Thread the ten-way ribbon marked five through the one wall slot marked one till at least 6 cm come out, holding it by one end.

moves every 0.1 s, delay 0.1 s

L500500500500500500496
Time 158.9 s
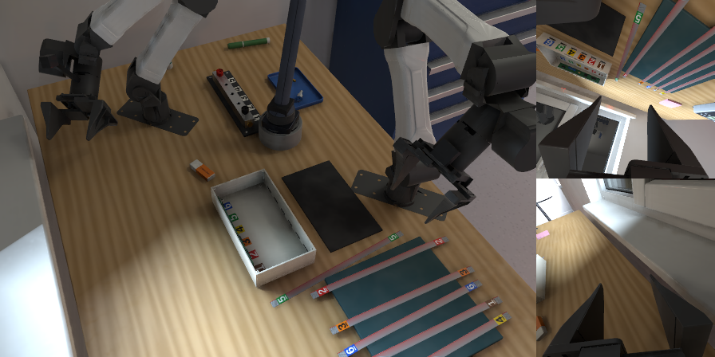C550 R397668419497541409400500503075 L557659368442574466558509419075

L496502498
L489506495501501498493
L479511491501501496500
L469515487501501495491
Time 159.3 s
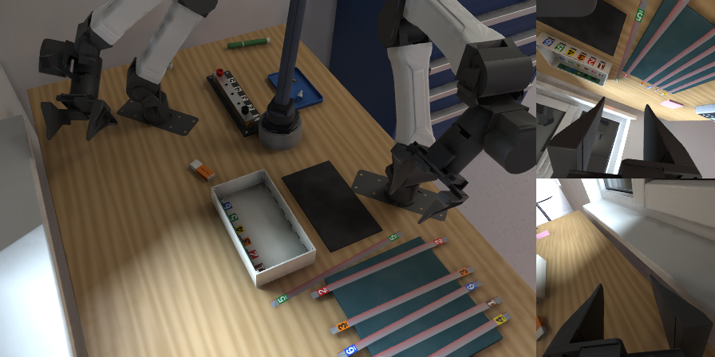C550 R397668419497541409400500503075 L553661366443575467558509419064

L460518484501502494500
L454521481502502493490
L451523482502502493500
L451524484502502493490
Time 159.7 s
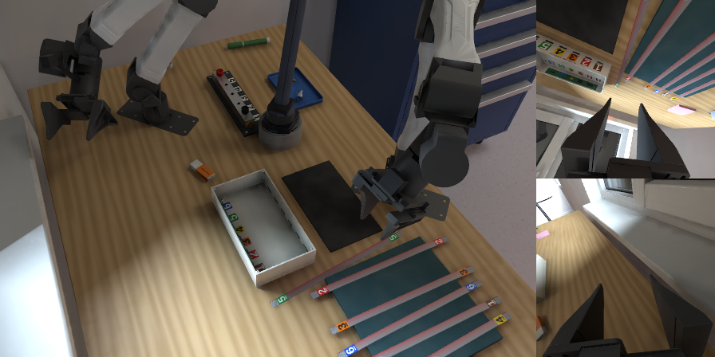C550 R397668419497541409400500503075 L536668360448580470556506418045

L452524484502503492500
L452525482502503492493
L453526482502503492500
L456529484502503492500
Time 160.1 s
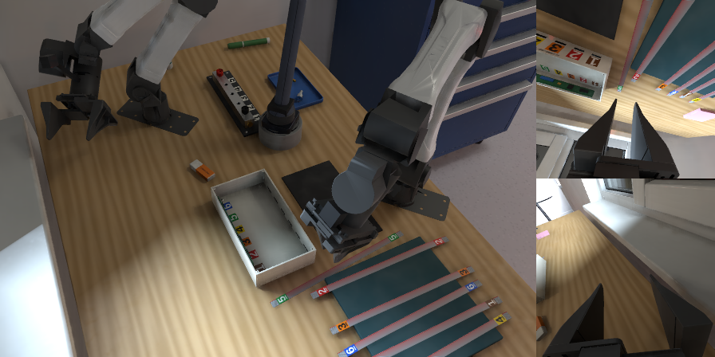C550 R397668419497541409400500503075 L518677354455585474554503416028

L461532485502503493500
L467534486502502494500
L475530488502502495500
L483522492
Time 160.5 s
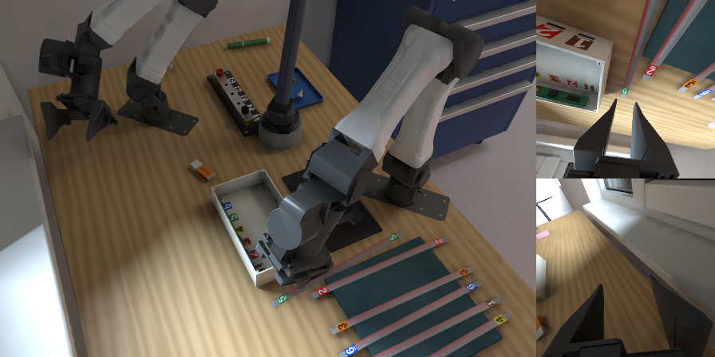C550 R397668419497541409400500503075 L505689348461589477551500414028

L491513495
L496507497500500499500
L498502498
hold
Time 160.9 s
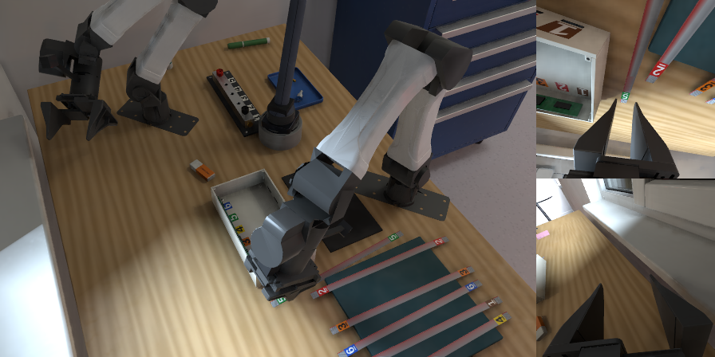C550 R397668419497541409400500503075 L503693347462590478550500413028

L499500499500499500497
L499503499499499501500
L497508500497499503497
L497511500
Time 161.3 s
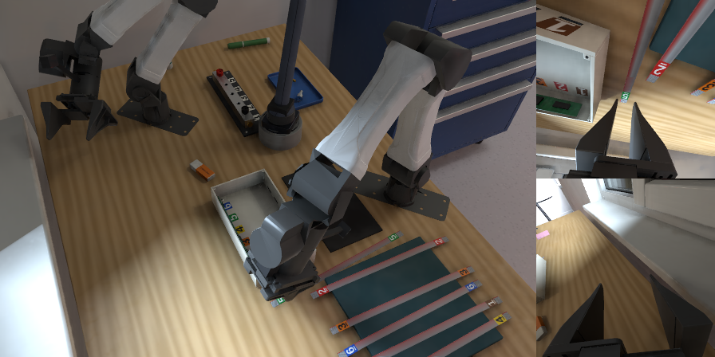C550 R397668419497541409400500503075 L502694347461589477550500414022

L499511499498500502500
L500508499
hold
L500502499500500500497
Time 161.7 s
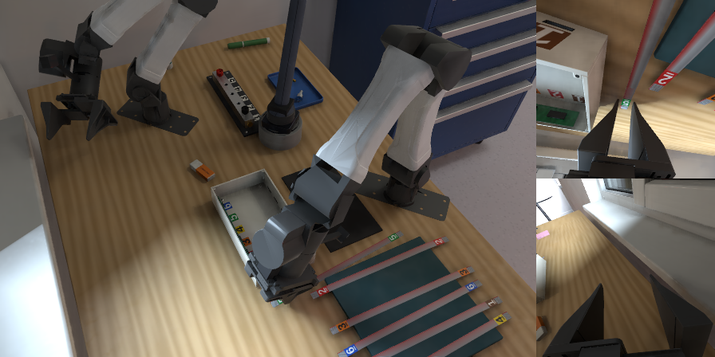C550 R397668419497541409400500503075 L502697347459588476551500414022

hold
L500502500500500500497
hold
L500502500499500500497
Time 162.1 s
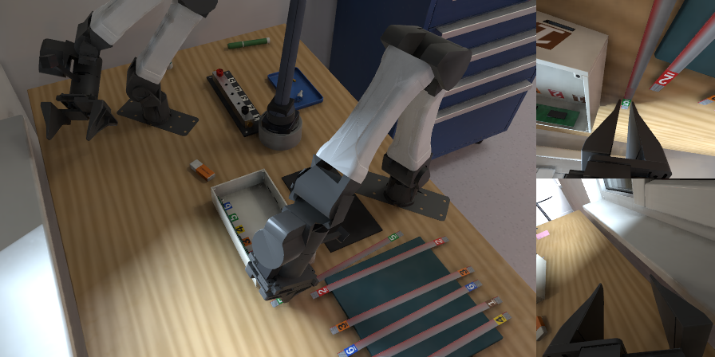C550 R397668419497541409400500503075 L502697347459588476551500414017

hold
L500502499500500499497
hold
L501502500500500499497
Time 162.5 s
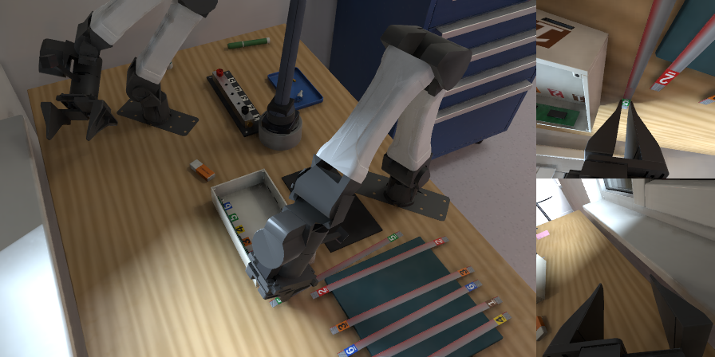C550 R397668419497541409400500503075 L501696347459588476550500414012

hold
hold
hold
L505498503
L507494505500500499500
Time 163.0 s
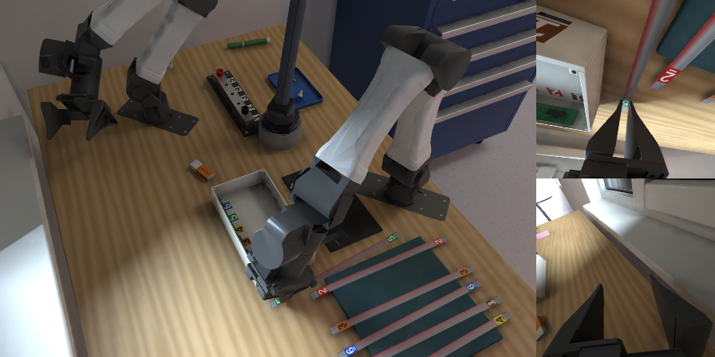C550 R397668419497541409400500503075 L501696347458587475550500414012

L513491510500501500500
L520490514499502500500
L527492517500503499500
L532495519500504499500
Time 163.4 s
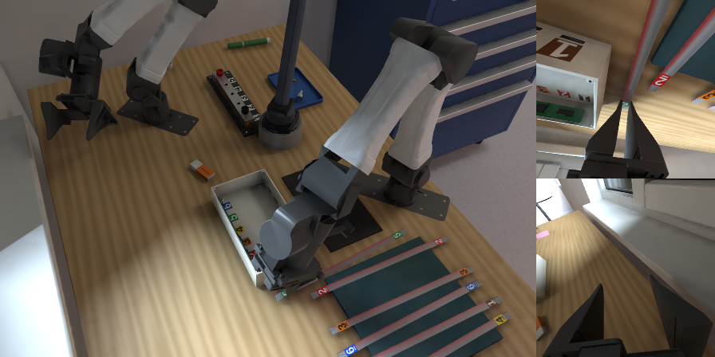C550 R397668419497541409400500503075 L507693351458587475549499413012

L535498520500504499500
L535499522500505499497
L524500516
hold
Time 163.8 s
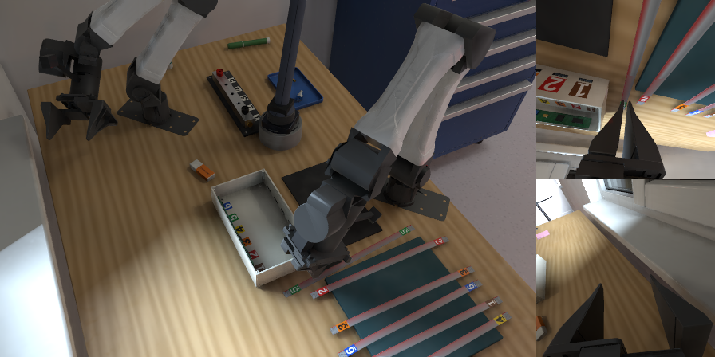C550 R397668419497541409400500503075 L519692358458588477545498411001

L503500502
hold
L500500500500500500508
L497500499
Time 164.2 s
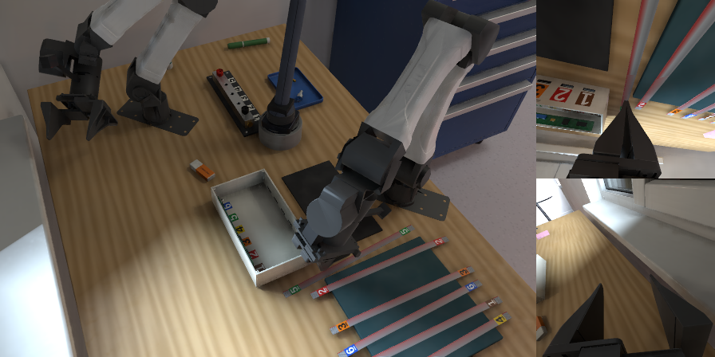C550 R397668419497541409400500503075 L521692358458588477545498411001

L492500496501499500514
L485499491501498500500
L478499487501497499504
L475500485501497499500
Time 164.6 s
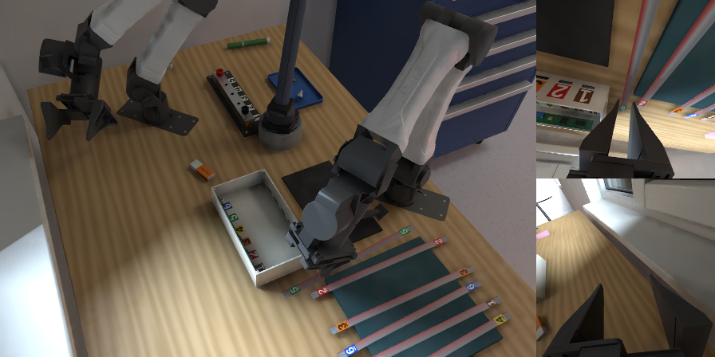C550 R397668419497541409400500503075 L517692357458588478546499411025

L474502486
L480505490
L489507495
L496507498
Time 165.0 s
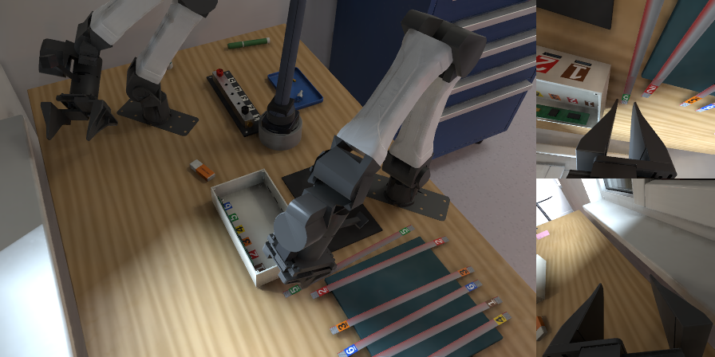C550 R397668419497541409400500503075 L509693353460589478547500412025

hold
hold
hold
L501504499500499500497
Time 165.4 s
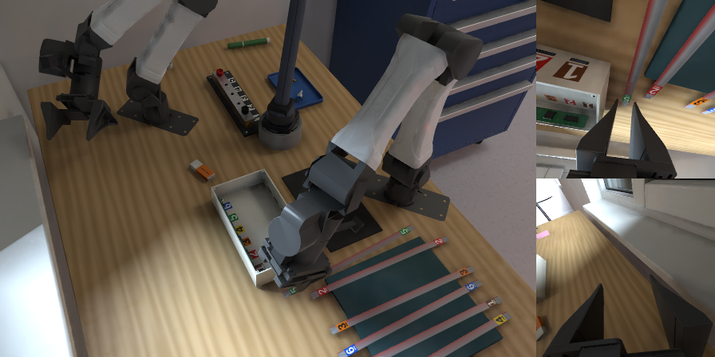C550 R397668419497541409400500503075 L508694352459589478547500412025

L501508499
L501509499
L501509499500499500500
hold
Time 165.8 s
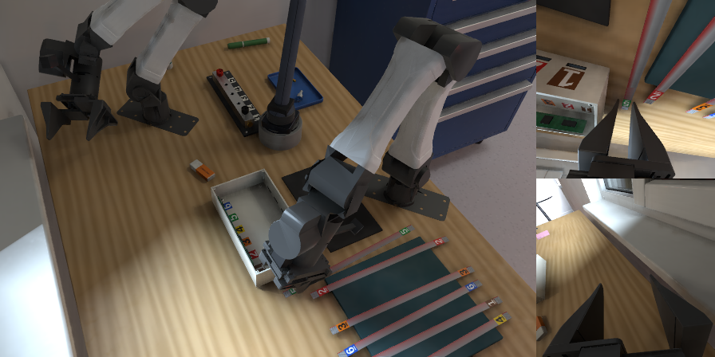C550 R397668419497541409400500503075 L508697352460589478547500412022

L500505499500499500497
hold
L500504499500499500497
hold
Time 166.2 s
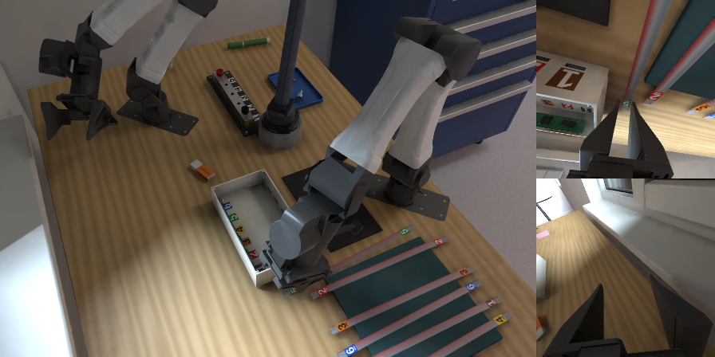C550 R397668419497541409400500503075 L509697352460589478548500412017

L500504500500499500497
hold
L500504499501499500497
hold
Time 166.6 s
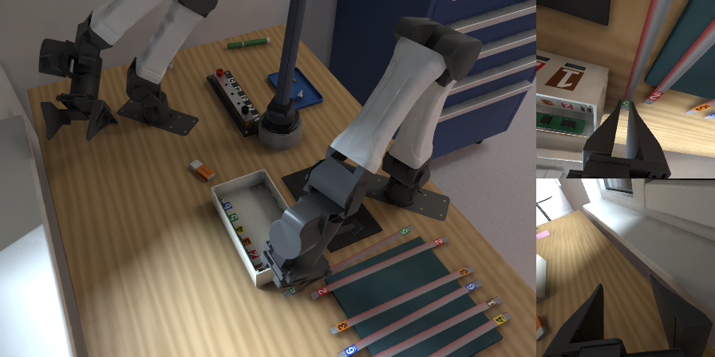C550 R397668419497541409400500503075 L508697352459588477548500412013

L503505502501499498497
hold
hold
hold
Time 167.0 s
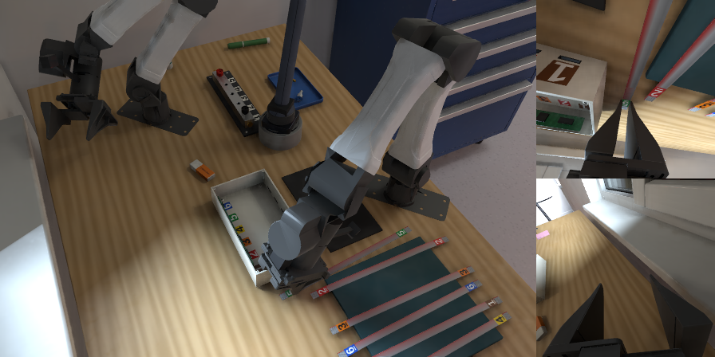C550 R397668419497541409400500503075 L507697351458587476548499412012

L508502505
L510498506
L514492509502500497500
L517488510501501499500
L523489511500502500500
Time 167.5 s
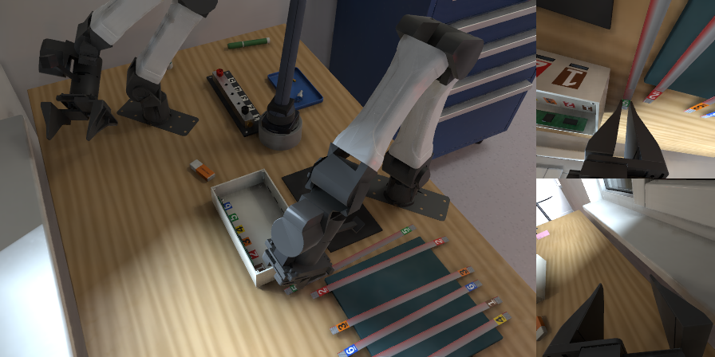C550 R397668419497541409400500503075 L511694353459589478548500412012

L528494514499503500500
L530498516499504500500
L531500518499505501500
L527499522500508500497
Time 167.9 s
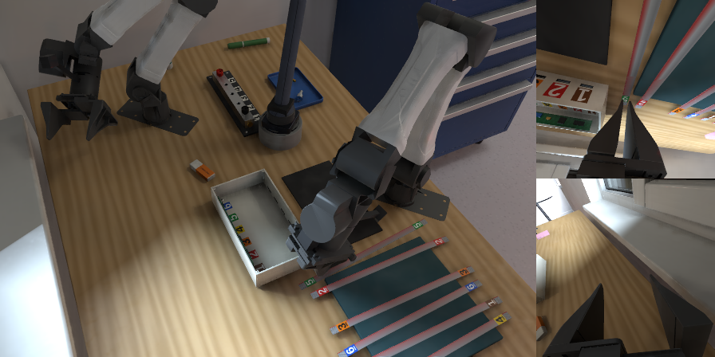C550 R397668419497541409400500503075 L522692359458588478544499410009

L518499519500507500500
L508499510500505500497
L502500504
L501501502501501500500
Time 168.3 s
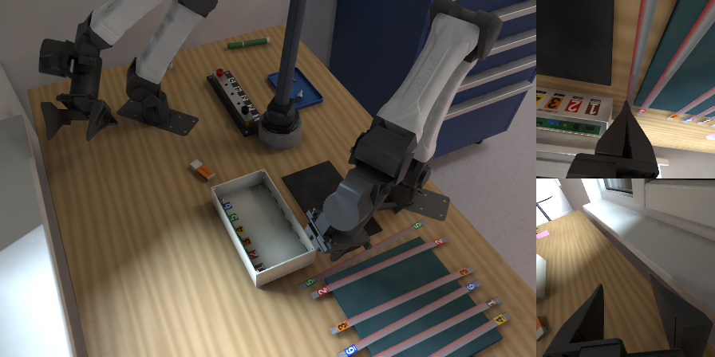C550 R397668419497541409400500503075 L526692363457588481538499408000

hold
hold
L496500497500499500510
L491499494501497499516
L485499487501495498500
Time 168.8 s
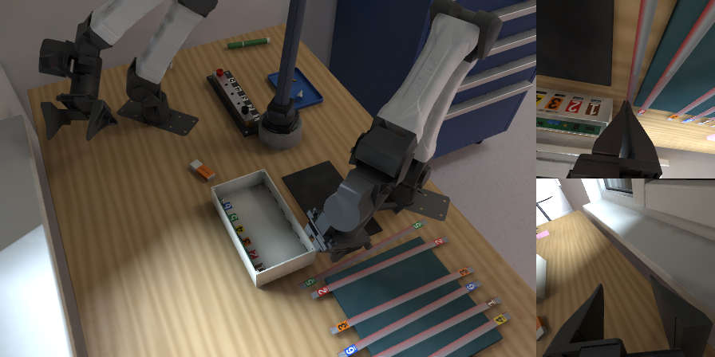C550 R397668419497541409400500503075 L525692363457588481539499408016

L480500484502493498503
L479502483501494498500
L481505486501496499500
L487507491
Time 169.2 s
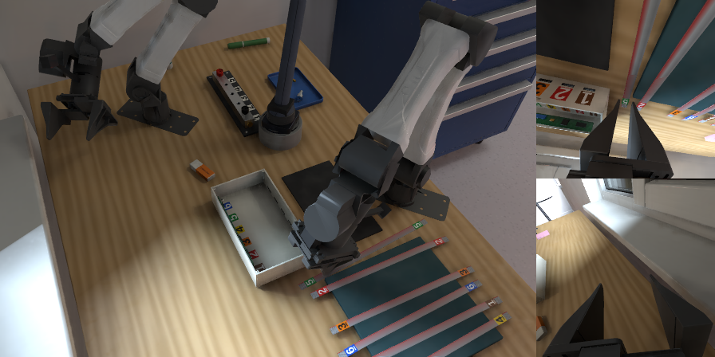C550 R397668419497541409400500503075 L519692357461590480545500411019

L494508495
L498506498
hold
L500501499
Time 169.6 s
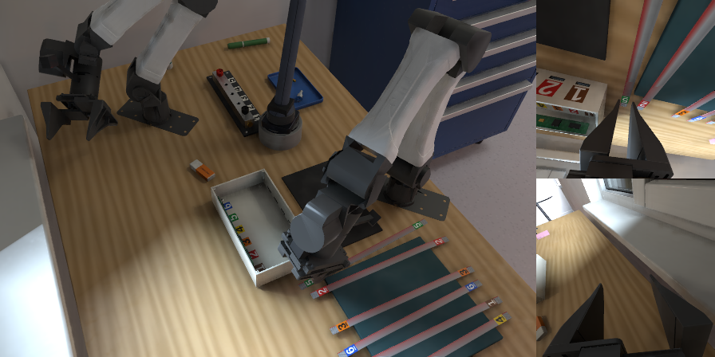C550 R397668419497541409400500503075 L516695356461590480546500411019

hold
L500501499
L499504499
L498507498
L498507498
L499505499
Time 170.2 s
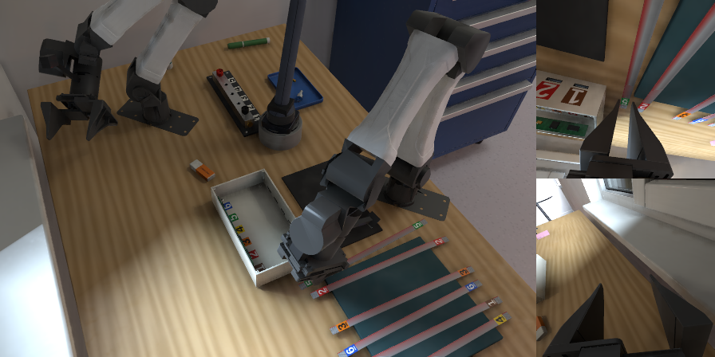C550 R397668419497541409400500503075 L516697355461590480546500411019

L499504499
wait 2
L499503499500499500497
hold
L499503500500500500497
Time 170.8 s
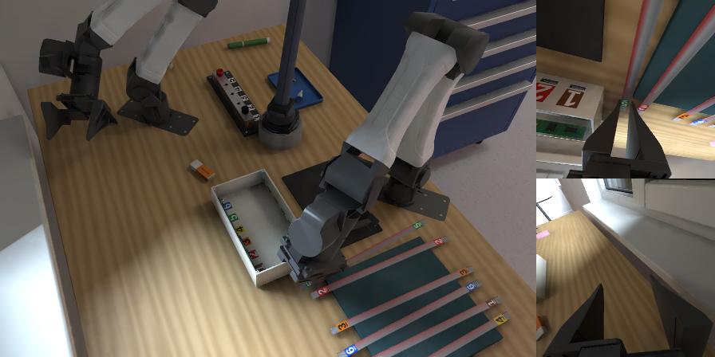C550 R397668419497541409400500503075 L516697355461590480546500411016

hold
L500503502501500500497
hold
hold
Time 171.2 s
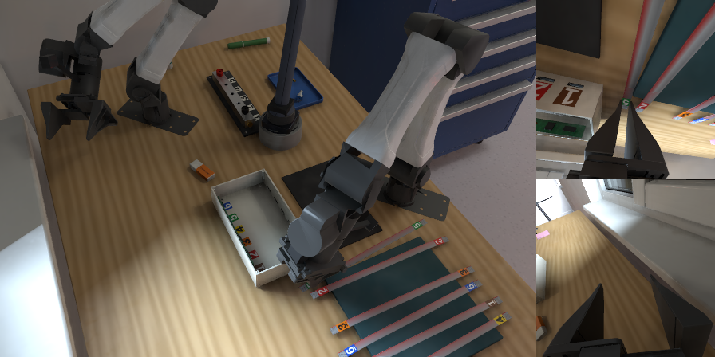C550 R397668419497541409400500503075 L515697354460589478546499411012

L502504503502500499496
L502504503502500499509
hold
hold
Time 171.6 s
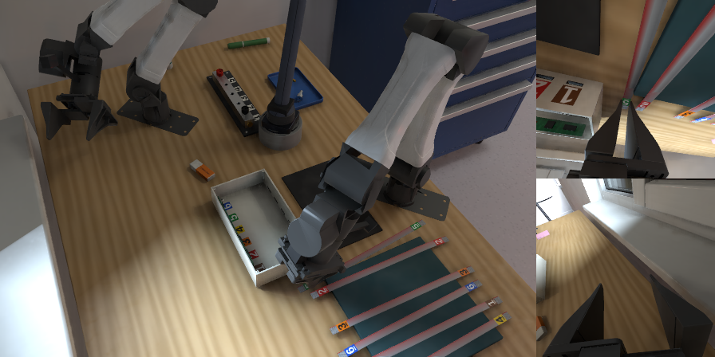C550 R397668419497541409400500503075 L514697354459589478546499411012

L505504505
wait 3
L504501505
L503498505
L503494504
L503491502
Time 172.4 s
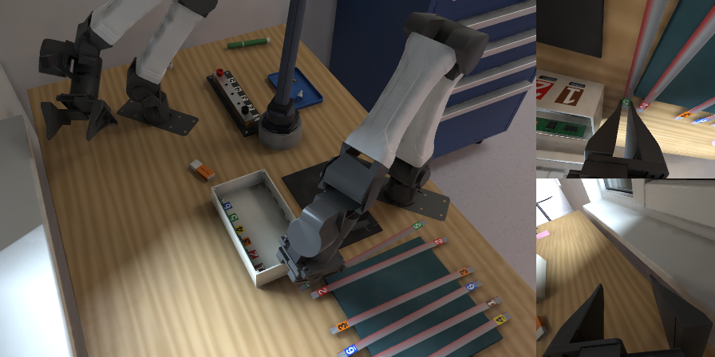C550 R397668419497541409400500503075 L515696355461590480546500411012

hold
hold
L500499501500499499497
hold
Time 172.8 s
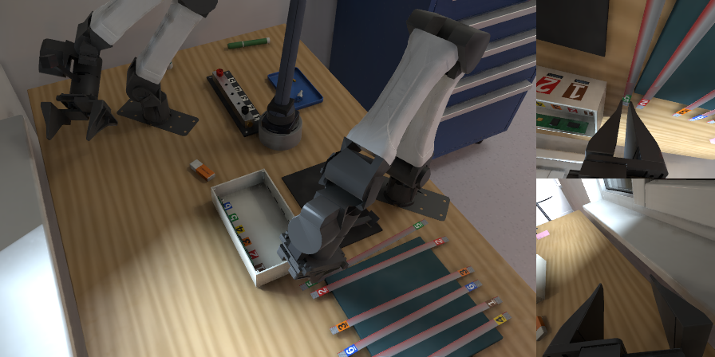C550 R397668419497541409400500503075 L515694355461590480546500411006

L500499500500500500497
L501499500500500500500
hold
hold
L501501500503500494510
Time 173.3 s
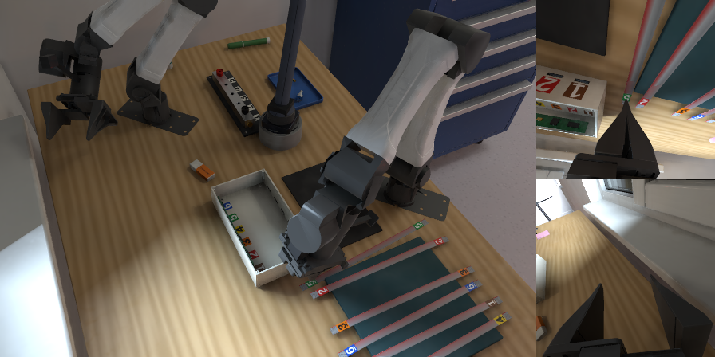C550 R397668419497541409400500503075 L515694355461590480547500412000

L502501500507500487519
L503502501509499483500
L504502502510499482500
L504504502510499482500
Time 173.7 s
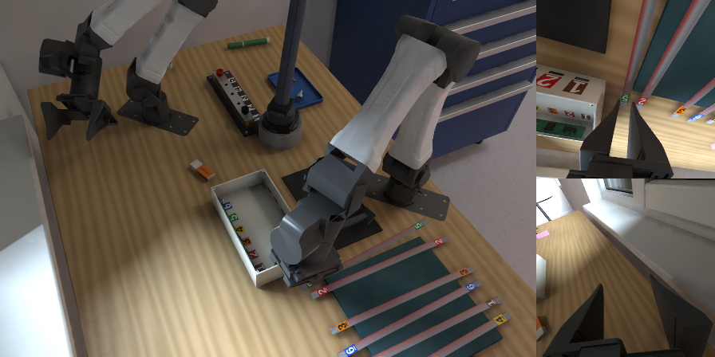C550 R397668419497541409400500503075 L516695355478597488547500412019

L503505501509499483500
L503504501506499488500
hold
hold
